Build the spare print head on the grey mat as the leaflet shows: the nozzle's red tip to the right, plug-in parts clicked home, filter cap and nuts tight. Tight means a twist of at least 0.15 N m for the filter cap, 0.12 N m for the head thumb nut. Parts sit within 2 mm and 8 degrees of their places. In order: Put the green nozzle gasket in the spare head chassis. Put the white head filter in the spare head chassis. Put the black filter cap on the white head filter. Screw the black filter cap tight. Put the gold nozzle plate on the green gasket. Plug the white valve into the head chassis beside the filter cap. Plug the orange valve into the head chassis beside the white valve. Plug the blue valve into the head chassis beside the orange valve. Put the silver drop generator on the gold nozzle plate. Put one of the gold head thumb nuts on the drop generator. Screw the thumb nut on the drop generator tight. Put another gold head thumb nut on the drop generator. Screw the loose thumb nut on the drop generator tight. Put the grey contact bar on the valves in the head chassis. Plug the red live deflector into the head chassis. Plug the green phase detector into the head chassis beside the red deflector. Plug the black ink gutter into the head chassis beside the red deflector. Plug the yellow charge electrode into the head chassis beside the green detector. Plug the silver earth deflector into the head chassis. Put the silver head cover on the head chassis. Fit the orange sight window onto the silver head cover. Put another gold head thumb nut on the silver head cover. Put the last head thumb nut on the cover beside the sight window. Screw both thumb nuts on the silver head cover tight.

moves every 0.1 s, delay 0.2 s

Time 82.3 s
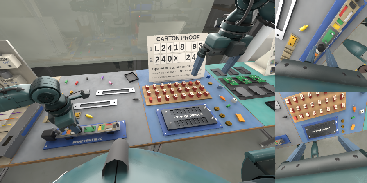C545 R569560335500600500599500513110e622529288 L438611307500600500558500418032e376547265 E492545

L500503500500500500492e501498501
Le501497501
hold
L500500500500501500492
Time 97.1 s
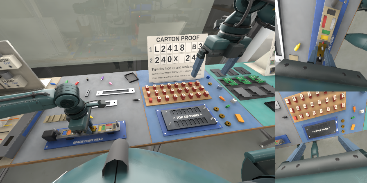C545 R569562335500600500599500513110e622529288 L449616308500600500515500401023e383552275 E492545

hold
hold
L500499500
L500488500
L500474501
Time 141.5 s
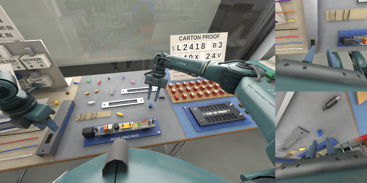C545 R522612349481587454593500463028e581553319 L419599301500600501599500488039e369547245 E492545

R500500500
R500500500501503499500
R500500499503516490500
R500499498505531482503
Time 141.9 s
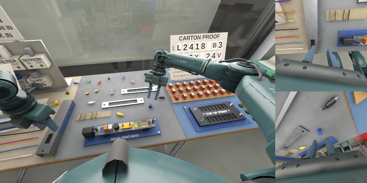C545 R522611349481587454592500461028e581553318 L419599301500600501599500488039e369547245 E492545

R499498498506538480500
R499499498507539481500
R500499499508540483500
R500499499508541485504
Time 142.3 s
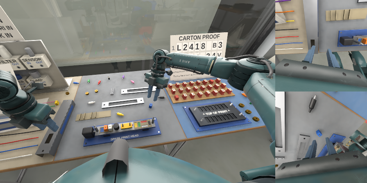C545 R522611348488595471557483420031e586548317 L419599301500600501599500488039e369547245 E492545

R500499499509542487500e503486500
R500500499510542489500
R500501500510540492500
R499502500509534494500
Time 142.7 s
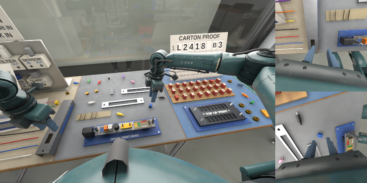C545 R522610348496599490495490401035e588542317 L419599301500600501599500488039e369547245 E492545

R500507498506521496500
R499512498
R499510499500501500500
R500504499
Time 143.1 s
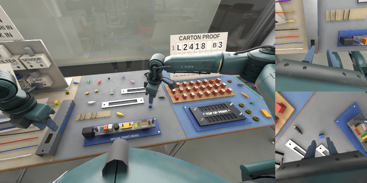C545 R522613347500600501462500407035e588542317 L419599301500600501599500488039e369547245 E492545

R500501499
hold
hold
hold
hold
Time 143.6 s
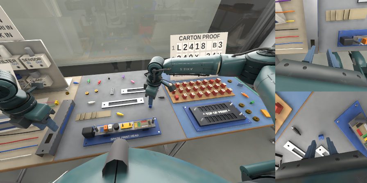C545 R522615347500600500462500407035e588543317 L419599301500600501599500488039e369547245 E492545

R498512501
R497523501500499500500
R498526501
R499522501
R499513500
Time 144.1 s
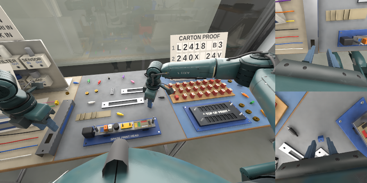C545 R521622347500600500463500407035e586547318 L419599301500600501599500488039e369547245 E492545

hold
hold
R500500499
R501502500
R501504500
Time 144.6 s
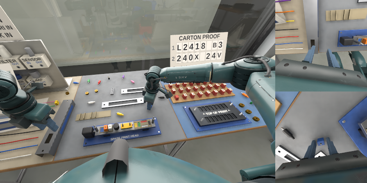C545 R520626347500600500463500407035e585549318 L419599301500600501599500488039e369547245 E492545

R500504500
R500500500
hold
hold
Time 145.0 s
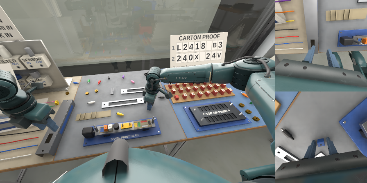C545 R521627347500600500463500407035e585549318 L419599301500600501599500488039e369547245 E492545

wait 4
R500496500
R500493500500500500465
R500495500
hold
R500500500
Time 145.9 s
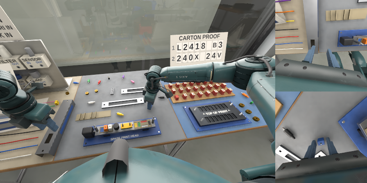C545 R521625347500600500463500407025e586548318 L419599301500600501599500488039e369547245 E492545

hold
hold
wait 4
R500485500 L488500498
R499470500 L475500496
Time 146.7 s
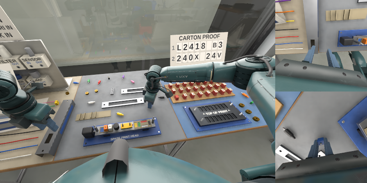C545 R521625347500600500463500407019e586548318 L419599301500600501599500488039e369547245 E492545

R497461498500496500500 L469500495
R492461495500493500500 L468500495499499500500
R476470484500490500500 L474500495
R459482472499489499500 L482500497
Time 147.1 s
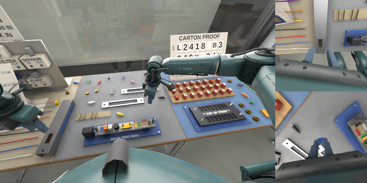C545 R519609346499600501468500405019e587541317 L406599299500600500599500489039e367544235 E492545

R450488466499488499500 L491500499
R449490465500488500500 L497500500
R449490465500488501500e456493507
R449490465500488501500
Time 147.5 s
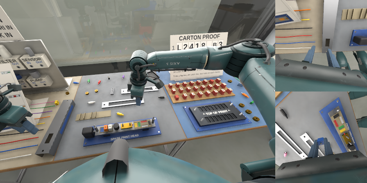C545 R496602330500600500488500401019e572538322 L402599298500600500599500489039e367544232 E492545

R449490465500488500500
R450490466500489500500
R454493469500490501500
R461497473500490501500
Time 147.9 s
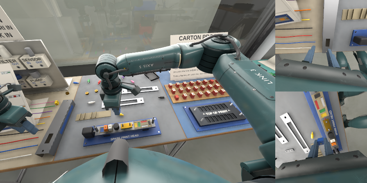C545 R476598317501600500504500400019e549536322 L402599298500600500599500489039e367544232 E492545

R473508481500493500500
R484518489499497500500
R493524495
R498525499500499501500
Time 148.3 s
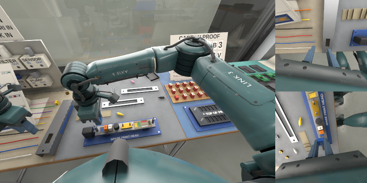C545 R463601308501600500515499401019e536538320 L402599298500600500599500489039e367544232 E492545

R500523500
R500518500
R500511500
R500505500
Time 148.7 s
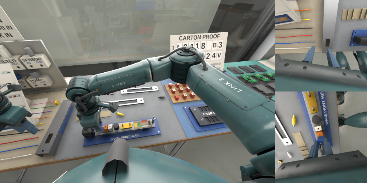C545 R462611308500600499515499401019e535543319 L402599298500600500599500489039e367543232 E492545

R500502500
hold
hold
hold
hold
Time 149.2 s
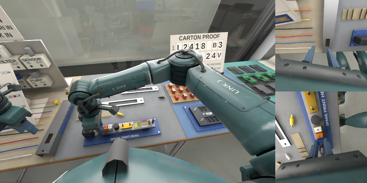C545 R462613308500600500515500401019e535544319 L402599298500600500599500489039e367543232 E492545

R500500500501501500500
R501501500
hold
hold
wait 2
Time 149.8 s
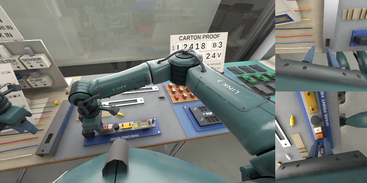C545 R462613308500600500515500401019e535544319 L402599298500600500599500489039e367543232 E492545

hold
R500501500
R500503500
R500504500
R500504500
R500504500
R500505500
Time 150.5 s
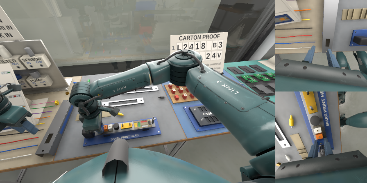C545 R462614308500600500514500401019e535545319 L402599298500600500599500489039e367544232 E492545

R500508500
R500511500
R500512500
R500514500
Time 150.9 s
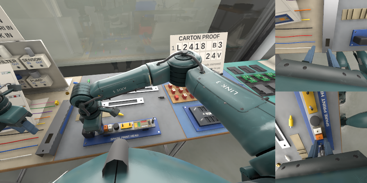C545 R462615308500600500514500401019e534545319 L402599298500600500599500489039e367544232 E492545

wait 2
R500510500
R500506500
R500502500
R500499500
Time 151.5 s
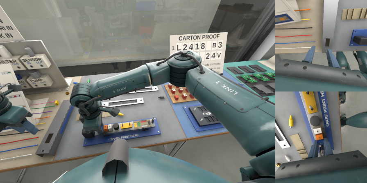C545 R462615308500600501515501401019e535545320 L402599298500600500599500489039e367544232 E492545

hold
hold
hold
hold
R500498500500500500510
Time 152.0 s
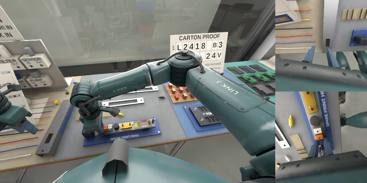C545 R463615308500600500515500401019e535545319 L402599298500600500599500489039e367543232 E492545

R500498500500500500508
R500500500
hold
R500492500
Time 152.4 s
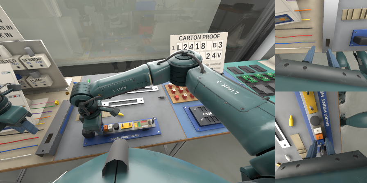C545 R463614308500600500515500401027e535545319 L402599298500600500599500489039e367544232 E492545

R500477500
R501468501500511500500
R503466502499530500500
R510473508499543500503
